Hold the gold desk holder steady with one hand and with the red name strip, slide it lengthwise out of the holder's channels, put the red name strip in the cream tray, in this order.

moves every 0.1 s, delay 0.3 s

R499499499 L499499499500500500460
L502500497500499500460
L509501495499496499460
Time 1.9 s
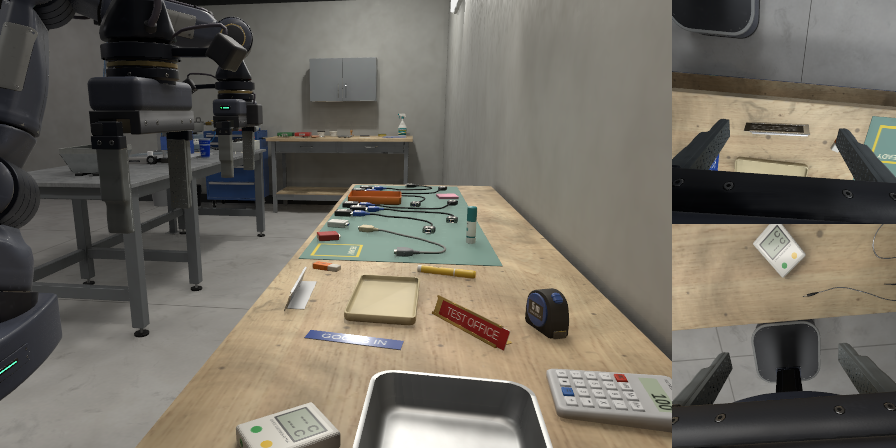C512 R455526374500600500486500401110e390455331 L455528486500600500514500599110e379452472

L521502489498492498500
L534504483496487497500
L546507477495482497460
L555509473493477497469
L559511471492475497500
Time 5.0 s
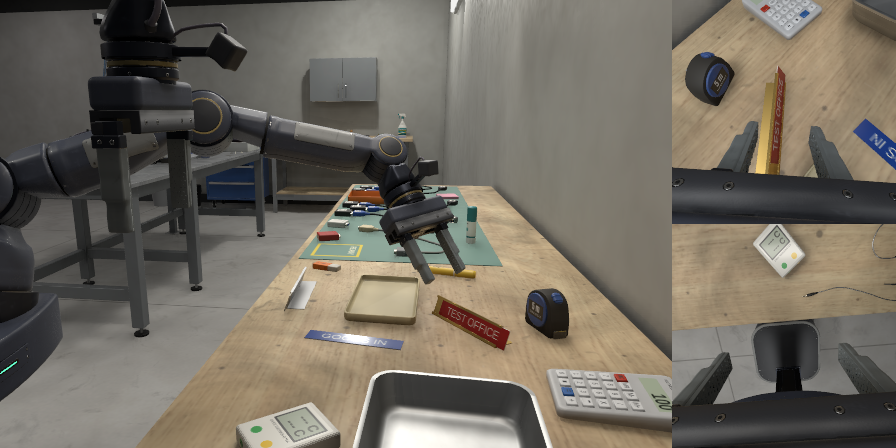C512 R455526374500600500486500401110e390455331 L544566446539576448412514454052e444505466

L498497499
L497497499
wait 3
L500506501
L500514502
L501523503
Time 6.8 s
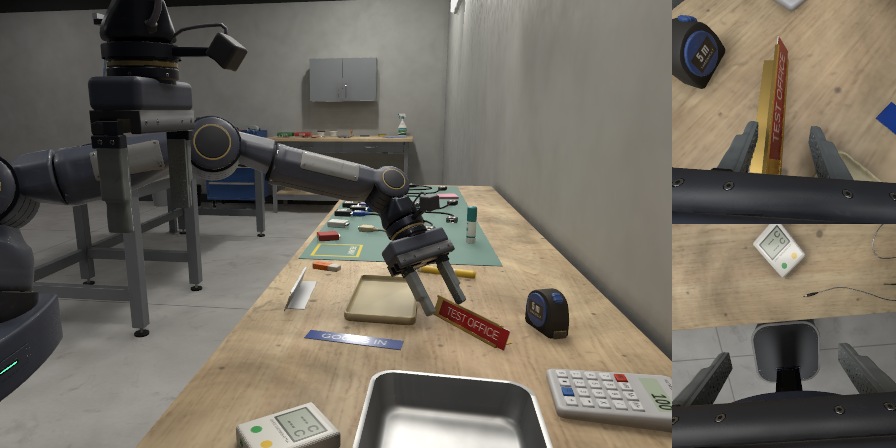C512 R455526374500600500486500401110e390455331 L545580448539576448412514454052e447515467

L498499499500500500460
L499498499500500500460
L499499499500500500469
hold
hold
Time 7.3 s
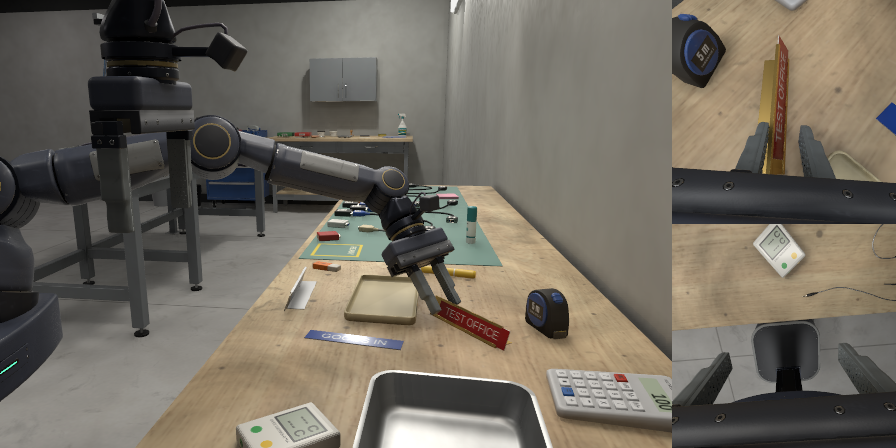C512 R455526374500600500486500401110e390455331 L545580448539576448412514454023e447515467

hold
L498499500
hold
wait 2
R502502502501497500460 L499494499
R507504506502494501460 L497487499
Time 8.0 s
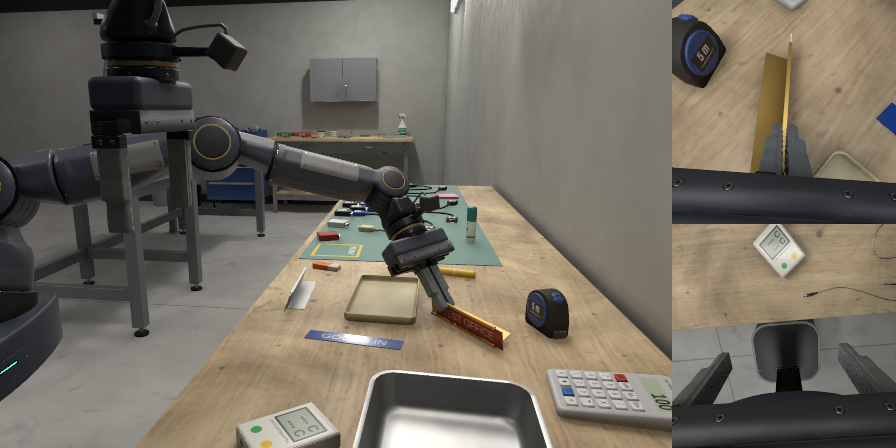C512 R455526374500600500486500401110e390455331 L545580448539576448412514454003e447515467

R514509511504488502460 L490477497499503502500
R521512516507482502500 L479471495498505504500
R525517519509477502500 L464475491497509507500
R526520521510474502460 L450481488496512510500
R523522521511473501460 L443490486496514511500
R520524520512472500460 L441493486496515511500
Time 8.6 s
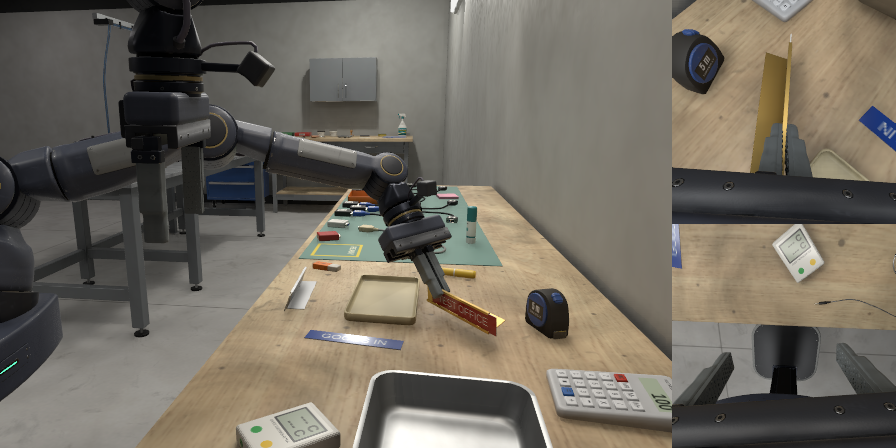C512 R461529378497600505502505400099e397459332 L542573447535576446411511457003e445509467

R516525518512473499465 L441496485497515510500
R514526516512473498500 L442498485498515509500
R510526514513474497500 L442500484498514509500
R507527513514474496500 L441501484499515509500
R503528511514475496500 L443503484500515510500
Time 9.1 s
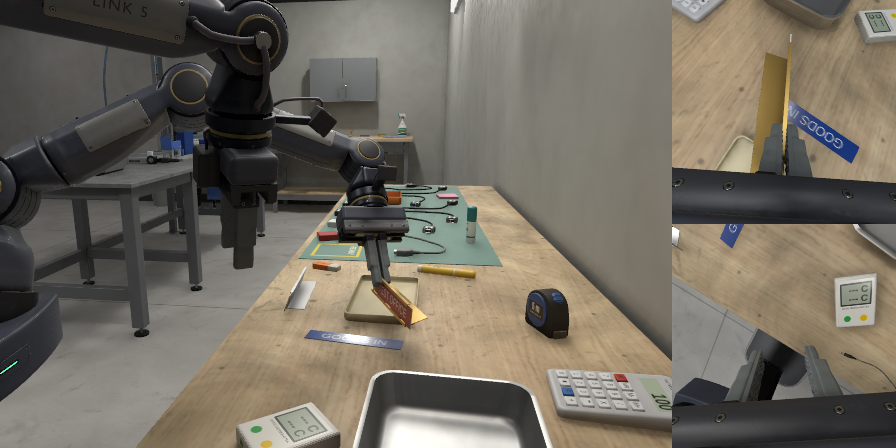C512 R473541389488597521547524415034e414472334 L515567441509577436403493478003e437492472

R499529510514475495500 L444506483500515511500e494492500
R496529508514476494500 L449512484500513512500
R494526506513479494500 L457516487500511512500
R493522504511483495500 L470521491501508508500
R494517503508487496500 L484522495
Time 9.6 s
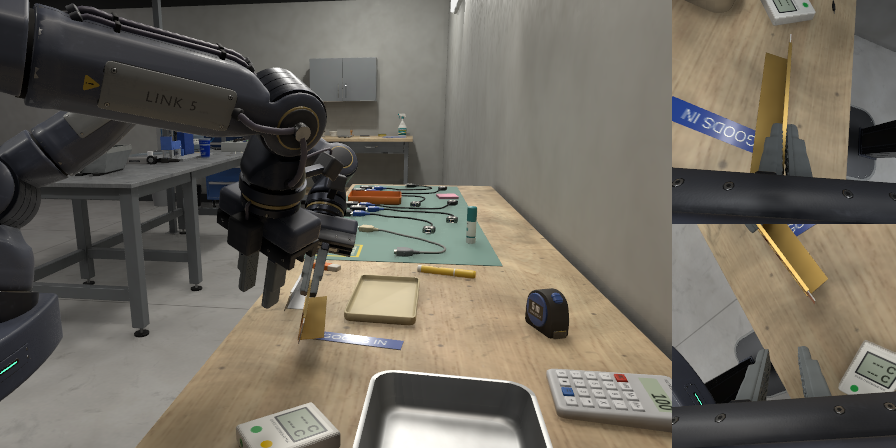C512 R476556396481591536580536452028e424486331 L486569433480575437403477503003e431483473

R495512502506491497500 L493518498
R496508500504494498500 L497512500500500500500
hold
R498500499
L499499499
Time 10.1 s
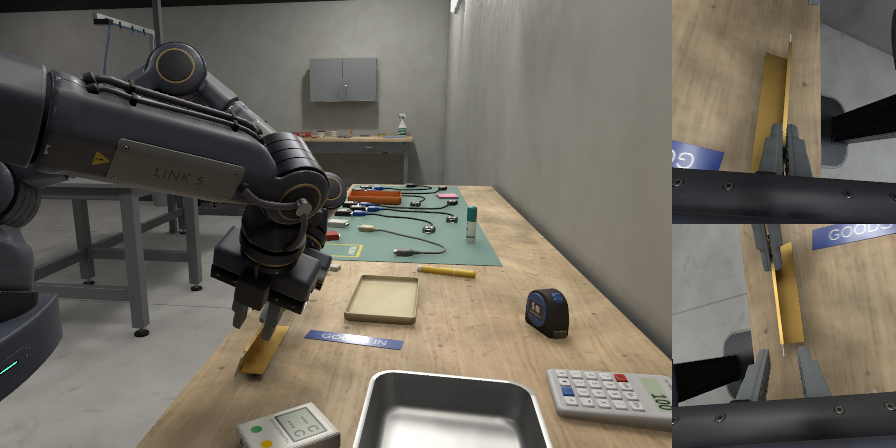C512 R474567399476586546592535484028e428495326 L473579429465572440407466513003e433486472

hold
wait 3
R498499499 L500500500
hold
hold
hold
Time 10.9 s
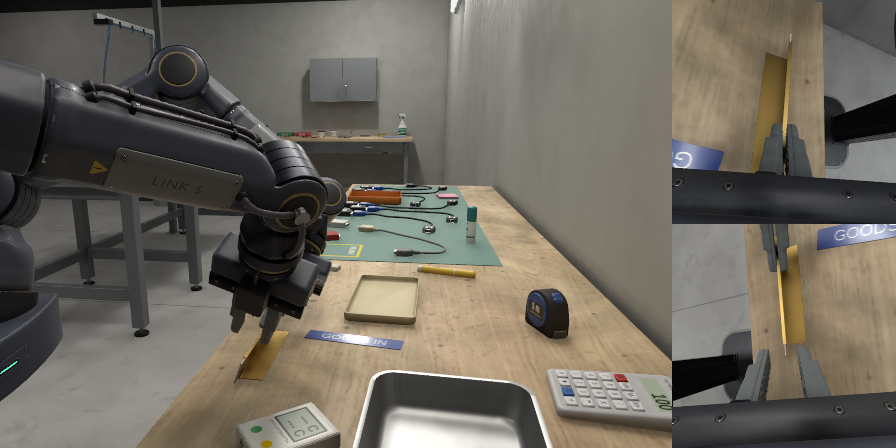C512 R473568398476585546593534486028e428495325 L473580429465572440407466513003e434487472

R497506500
R495513500
R492520500
R491523500
R491521501
R493516501
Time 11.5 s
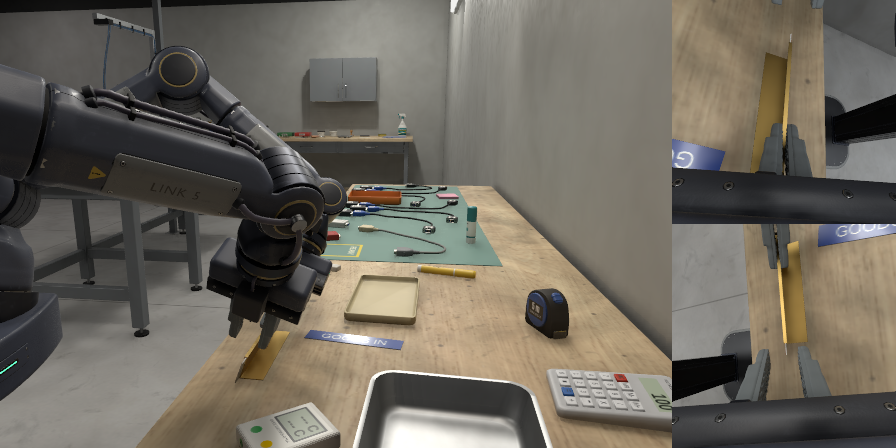C512 R472570398476585546593534486028e428496324 L473580429465572440407466514003e434488472

R495511500
R497506499
R498503499
hold
hold
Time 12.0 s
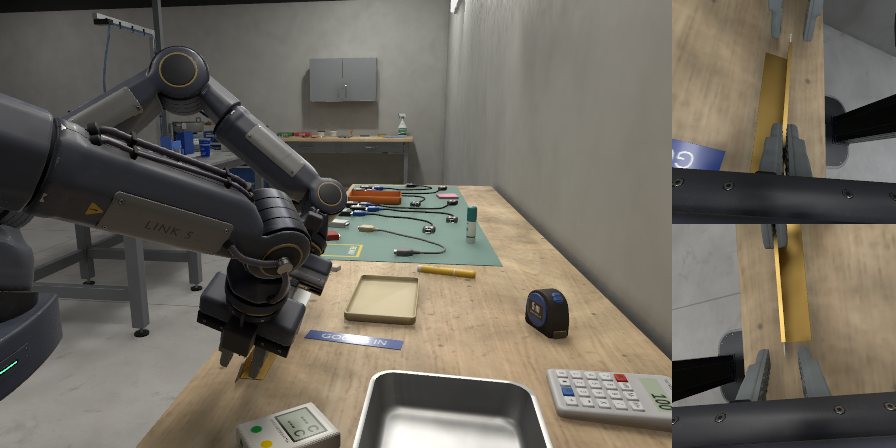C512 R469580399476585546593534486028e429499324 L473580429465572440407466514003e434488472

R499499500500499500472
hold
hold
hold
hold
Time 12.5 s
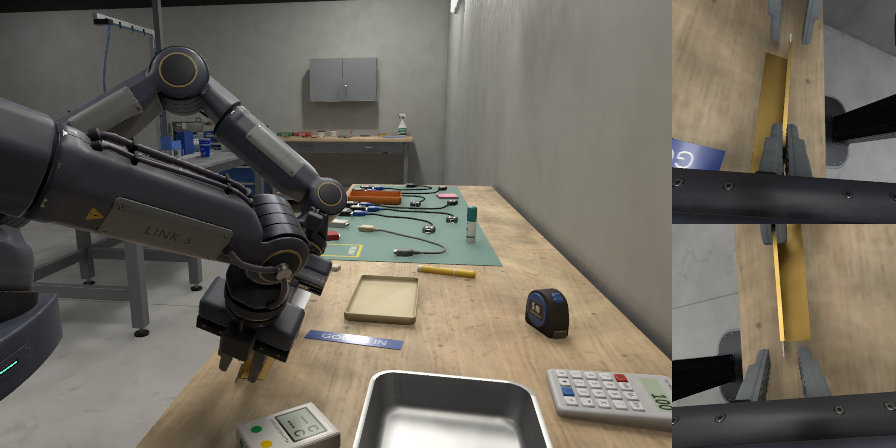C512 R469581399475585546593534486028e429499324 L473580429465572440407466514003e434488472

hold
hold
hold
R498499497
R498499493
R497499488
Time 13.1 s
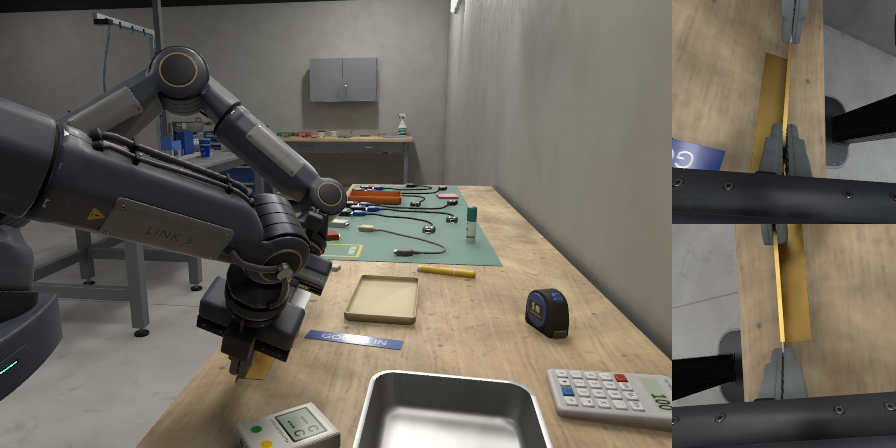C512 R469581399475585546593534487000e429500324 L473580429465572440407466513003e434488472

R497499483e496501485
R496499477
R495499473
R494499471
R494499471
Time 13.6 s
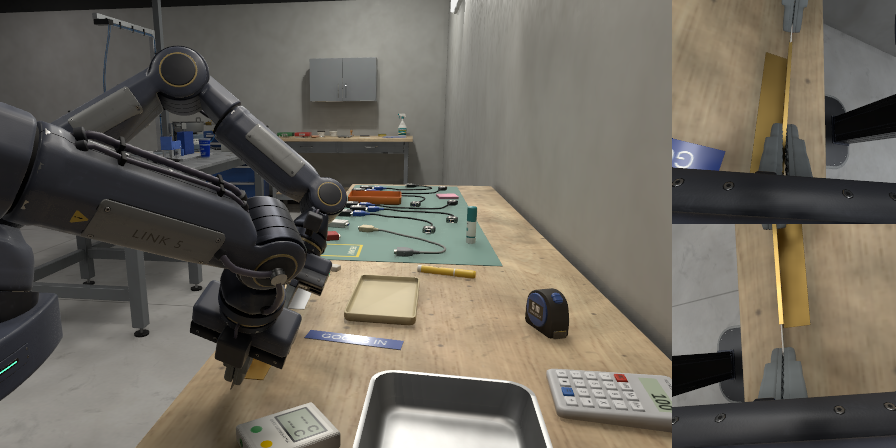C512 R468581394475585546593534487000e428499320 L473580429465572440407466513003e434488472

R495500470
R495500471
R495499471
R495499471
R495499473
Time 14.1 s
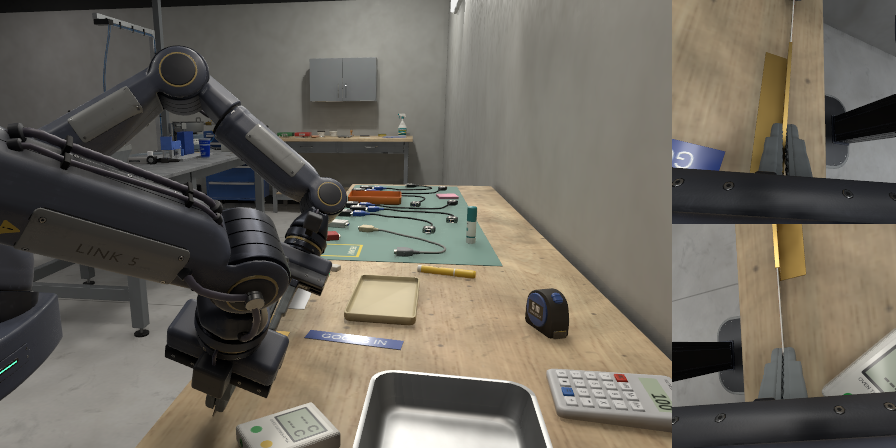C512 R466581379475585546593534487000e424497310 L473580429465572440407466513003e434487472

R495499475
R496500482
R498499490
R499495494
R499490495
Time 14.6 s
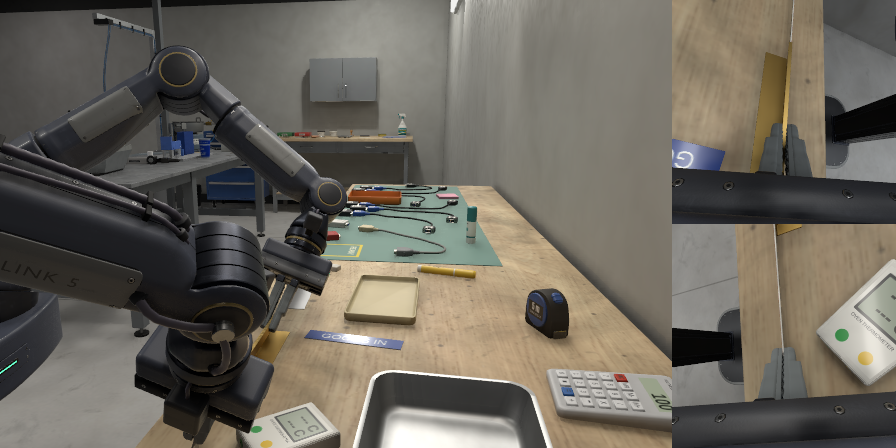C512 R464581365475585546593534487000e418496302 L473580429465572440407466513003e434488472

R498486497
R498483498
R499485499
R499490500
R499495500
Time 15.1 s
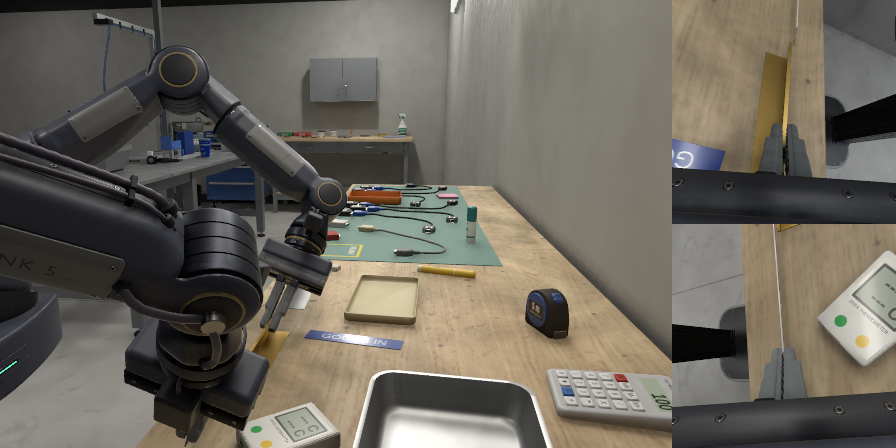C512 R463577362475585546593534487000e416494300 L473580429465572440407466513003e434487472

hold
hold
R502496505 L499494499
R507492512500500498500 L500487500
R514488526499501492500 L507478502500498498500
R521486538499501486500 L518473506499495495500
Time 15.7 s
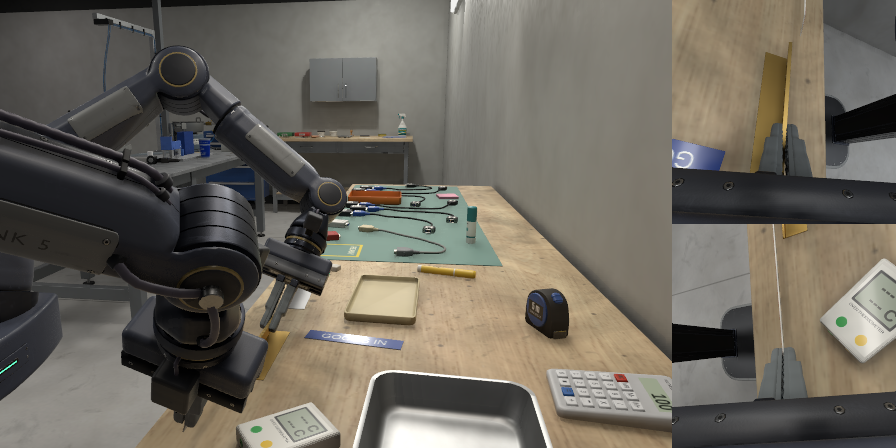C512 R463573362475585546593534487000e415491300 L473580429465572440407466513003e434488472

R524486545498501485500 L533475510499491491500
R526490546498501486500 L546482514499488489500
R527493546498501487500 L552490515499487489500
R527495546499500487500 L555493515500486490500
R526496545499500488500 L555496515501486490500
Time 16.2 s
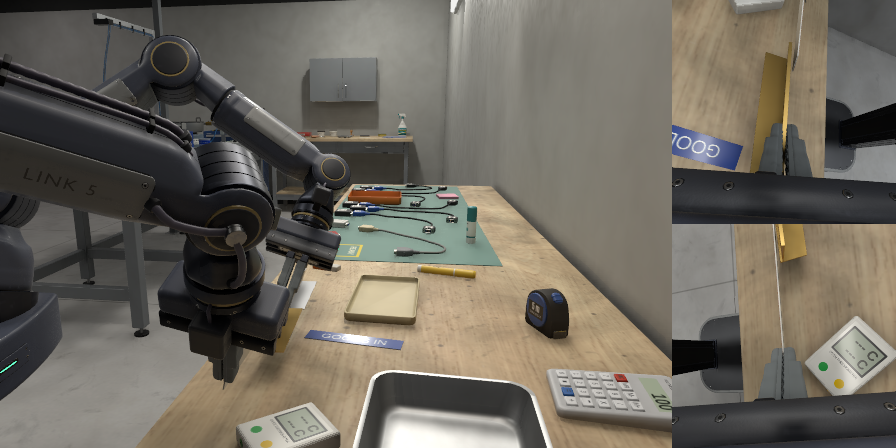C512 R472568376489589545597520485000e418488308 L481571431474574438404472507003e431483472

R526497545499501488500 L555498514501486491500
R526498545498501488500e512508538 L554500514501486491500
R527499546498501487500 L555501513502485491500
R526500545498501487500 L555503513503485490500
R526501545498501487500 L555505512504486490500
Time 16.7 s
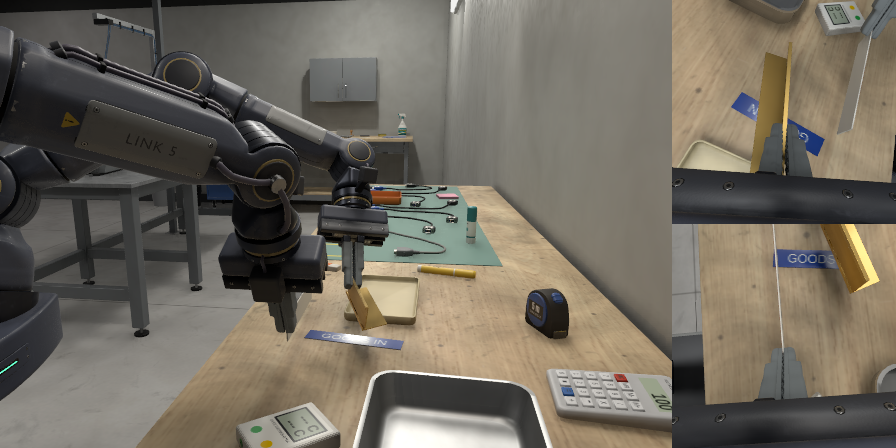C512 R484566398506590543599500485000e424488326 L506567438499576435402488487003e436491473

R527502546498501486500 L551511511505487489500
R527504545498501485500 L543516508505488488500
R525506544498501484500 L528520504503492492500
R524509542497501483500 L514521502501496496500
R521512539496501481500 L504518500
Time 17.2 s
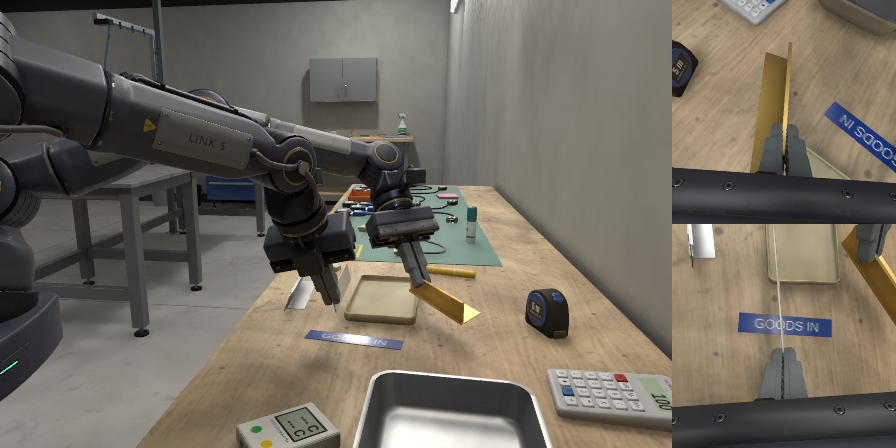C512 R500566424529588538596476484000e428493349 L537570446529577443408506461003e444506468

R518514534496501481500 L500511499
R513514526497501483500 L498505499
R510516517498501488500
R506516509499501493500
R503516504
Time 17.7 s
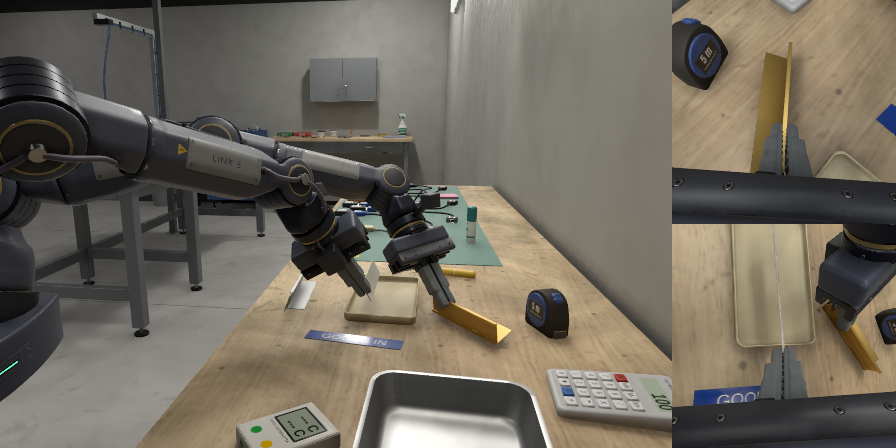C512 R512572446554577533584448485000e426503374 L546579448539576448412514454003e447515466

R500511501
R499508499
hold
hold
hold
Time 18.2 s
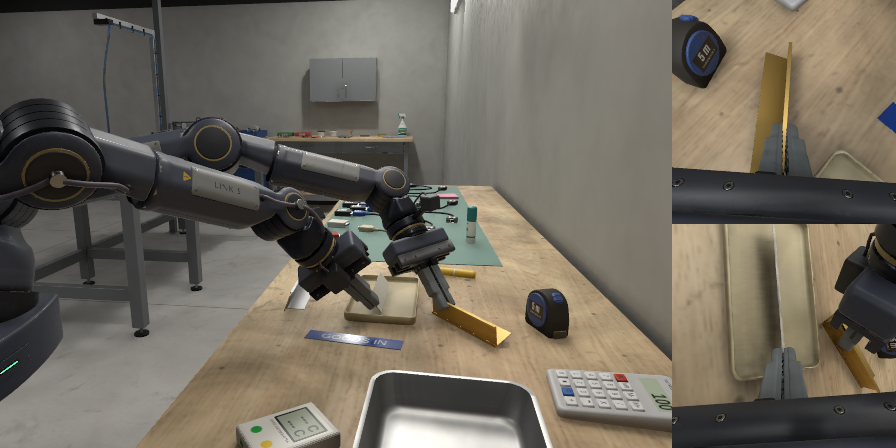C512 R515580452563571531577438485000e425511382 L546580448539576448412514454003e447516466

hold
hold
hold
R498498499
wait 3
R498499499500500500515 L498499499500500500540
R499499499500500500514 L498499499500500500540
